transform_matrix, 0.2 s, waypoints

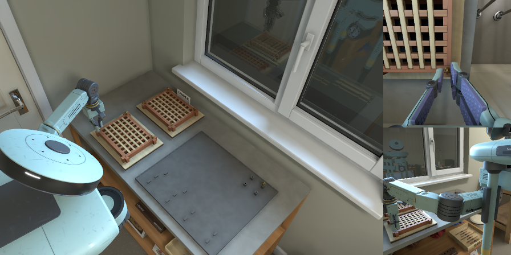R 411 543 80, 0 0 -100, -99 -14 0, 14. Base. Camera 141 -542 1250, 41 52 -75, 81 -58 4
matrix: 0.139 -0.990 0.002 0.411 -0.990 -0.139 0.000 0.543 0.000 -0.002 -1.000 0.080; gripper: 0.014
base: 0.000 0.000 0.000

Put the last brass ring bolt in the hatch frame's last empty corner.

matrix: 0.138 -0.990 0.001 0.431 -0.990 -0.138 -0.001 0.515 0.001 -0.001 -1.000 0.101
